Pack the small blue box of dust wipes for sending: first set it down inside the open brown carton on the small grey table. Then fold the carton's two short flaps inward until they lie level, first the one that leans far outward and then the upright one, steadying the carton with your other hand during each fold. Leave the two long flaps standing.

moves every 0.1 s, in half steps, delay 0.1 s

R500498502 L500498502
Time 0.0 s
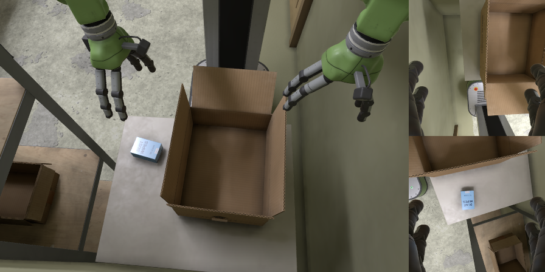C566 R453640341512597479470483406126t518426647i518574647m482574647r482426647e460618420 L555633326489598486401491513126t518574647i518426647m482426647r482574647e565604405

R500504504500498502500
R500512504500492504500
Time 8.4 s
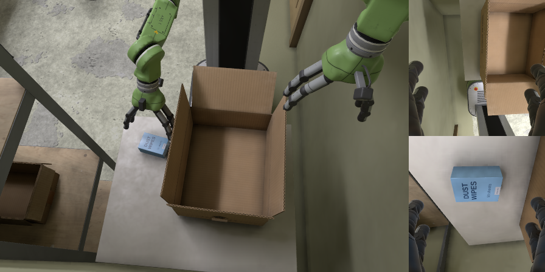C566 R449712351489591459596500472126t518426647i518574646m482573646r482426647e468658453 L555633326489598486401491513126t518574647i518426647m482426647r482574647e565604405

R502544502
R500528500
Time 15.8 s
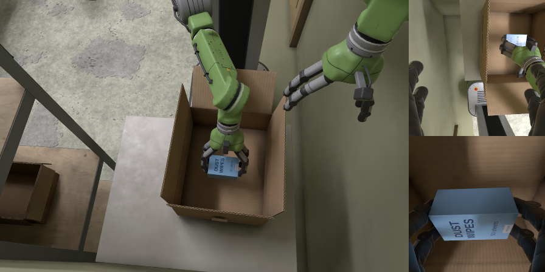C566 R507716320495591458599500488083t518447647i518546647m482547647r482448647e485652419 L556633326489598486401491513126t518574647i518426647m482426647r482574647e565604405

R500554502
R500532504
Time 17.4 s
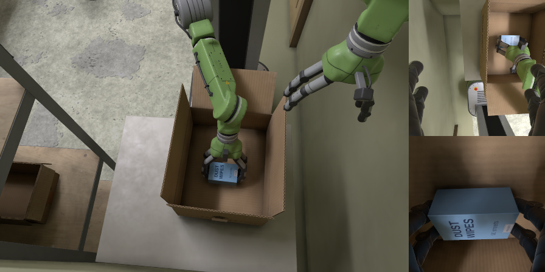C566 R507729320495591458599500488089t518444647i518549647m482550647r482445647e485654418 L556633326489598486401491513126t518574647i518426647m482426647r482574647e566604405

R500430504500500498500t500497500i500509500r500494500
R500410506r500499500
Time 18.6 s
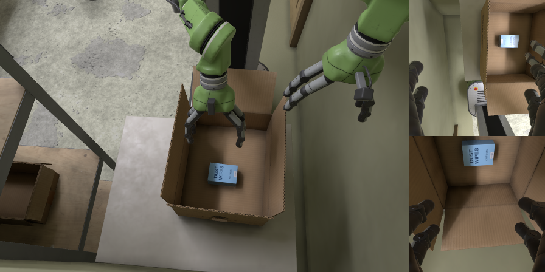C566 R500670325502590457599493489103t518440647i518559647m482559647r482441647e481643422 L556633326489598486401491513126t518574647i518426647m482426647r482574647e565604405

R409482521502500498500
R411502516
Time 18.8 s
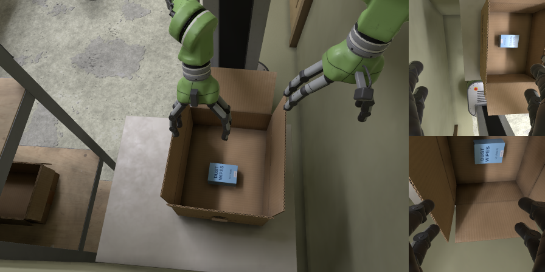C566 R492664328502590456599493489103t518440647i518559647m482559647r482441647e477642423 L556633326489598486401491513126t518574647i518426647m482426647r482574647e566604405

R419512512
R441514509
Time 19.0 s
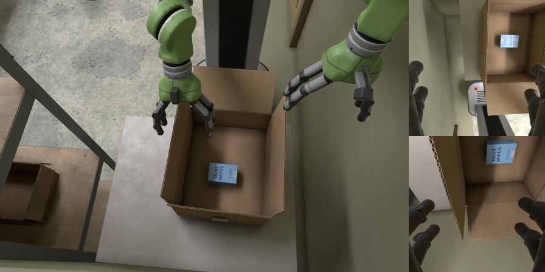C566 R482664329503590457599492489103t518440647i518559647m482559647r482441647e473643425 L555633326489598486401491513126t518574647i518426647m482426647r482574647e566604405

R464508506
R484504503
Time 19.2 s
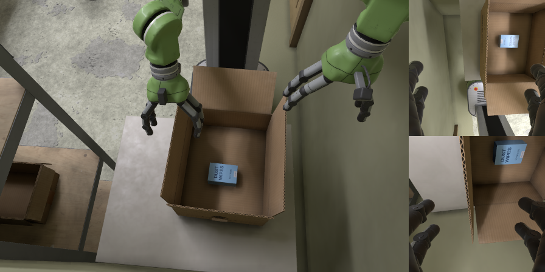C566 R474666330503590457599492489103t518440647i518559647m482559647r482441647e471644426 L555633326489598486401491513126t518574647i518426647m482426647r482574647e566604405

hold
hold
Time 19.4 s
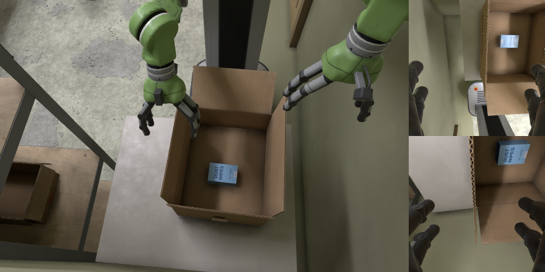C566 R473667330503590457599492489103t518440647i518559647m482559647r482441647e470645426 L555633326489598486401491513126t518574647i518426647m482426647r482574647e565604405

hold
hold
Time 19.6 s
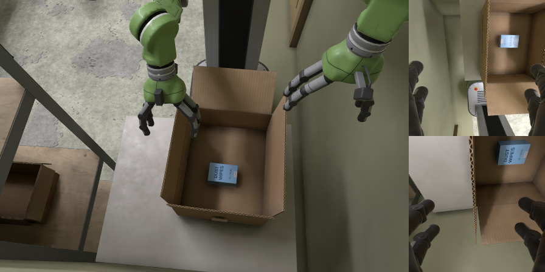C566 R473667330503590457599492489103t518440647i518559647m482559647r482441647e470645426 L556633326489598486401491513126t518574647i518426647m482426647r482574647e565604405

R500504502t500503500i500498500m500498500r500503500 L498504510t500497500i500503500m500503500r500497500
R500510500t500505500i500496500m500495500r500505500 L493512522498500500500t500492500i500509500m500509500r500491500
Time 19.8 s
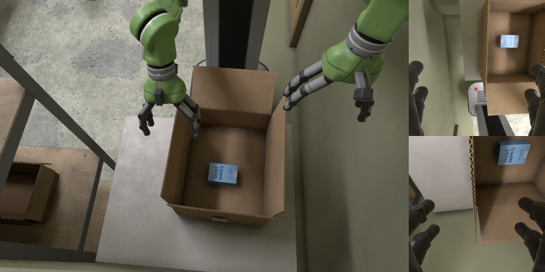C566 R473667330503590457599492489103t518440647i518559647m482559647r482441647e470645426 L555633326489598486401491513126t518574647i518426647m482426647r482574647e565604405

R500520500500502502500i500496500r500505500e500500498 L486522537496502500500t500488500i500512500m500512500r500488500e495544530
R500528498t500503500i500496500m500495500r500505500 L481530553494504500500t500489500i500511500m500511500r500489500
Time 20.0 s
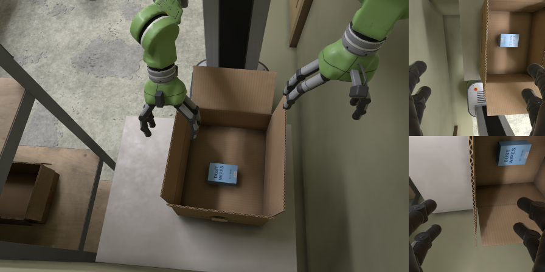C566 R473668330503591458599492489099t518443647i518558647m482557647r482443647e470645426 L555634328489598485401491513124t518570647i518430647m482430647r482570647e565606407

R500536498t500502500i500495500m500495500r500505500 L475542569492504500500t500492500i500511500m500511500r500489500
R500540496t500502500m500495500r500505500 L470550581492504500500t500494500i500511500m500511500r500489500
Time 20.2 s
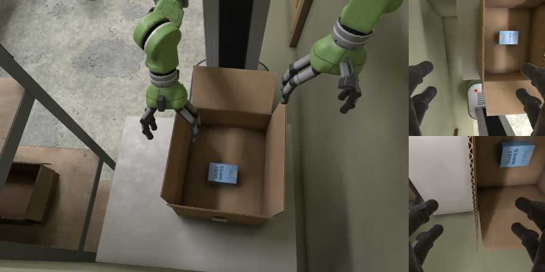C566 R473672329501591458599493488094t518445647i518555647m482554647r482446647e470646427 L553638333489598483401492515108t518562647i518438647m482438647r482562647e565613412

R498540496t500502500i500495500m500495500r500505500 L467554590492504500500t500495500i500511500m500511500r500489500
R500534496t500503500i500495500m500495500r500505500 L465552594492504500500t500495500i500511500m500511500r500489500
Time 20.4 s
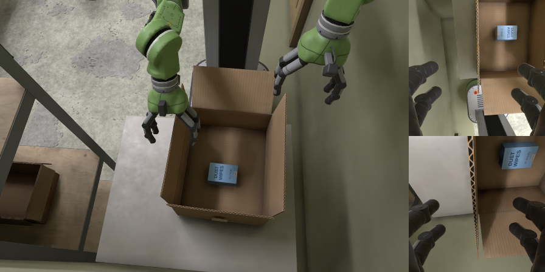C566 R473676329501591458599493488090t518446647i518552647m482551647r482449647e470648427 L550643342489597479402493516097t518558647i518444647m482444647r482556647e564623420

R500522498498500502500t500504500i500495500m500495500r500505500 L463548598492504500500t500493500i500511500m500511500r500489500
R500514498t500504500i500495500m500495500r500505500 L463544600494504500500t500492500i500511500m500511500r500489500
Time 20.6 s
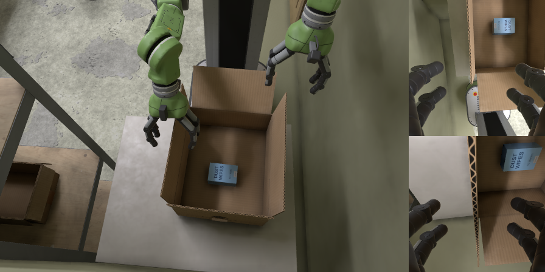C566 R473681328501591458599493488085t518448647i518549647m482548647r482452647e470649427 L545650354489596474402494518085t518554647i518453647m482453647r482547647e563633429

Rt500504500i500495500m500495500r500505500 L463542600494504500500t500491500i500512500m500512500r500488500
Rt500504500i500495500m500495500r500505500 L463540600492504500500t500491500i500512500m500512500r500488500
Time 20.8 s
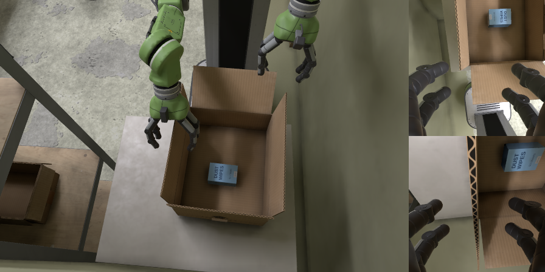C566 R473682328501590457599494488081t518450647i518547647m482546647r482454646e470650428 L542653362489595472402495520076t518550647i518458647m482458647r482542647e564640440

Rt500504500i500495500m500495500r500505500 L461540600492506500500t500491500i500512500m500512500r500488500
Rt500504500i500495500m500495500r500505500 L463540600492506500500t500492500i500512500m500512500r500488500
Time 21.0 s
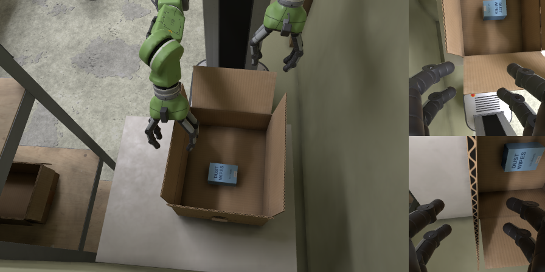C566 R473682327501590457599494488074t518453647i518543647m482542647r482458646e470650428 L536658376489594467402496522060t518543647i518466647m482466647r482534647e565646450

Rt500504500i500495500m500495500r500505500 L465544598494504500500t500489500i500506500m500506500r500494500
Rt500505500i500495500m500495500r500505500 L465548592494504500500t500488500i500506500m500506500r500494500
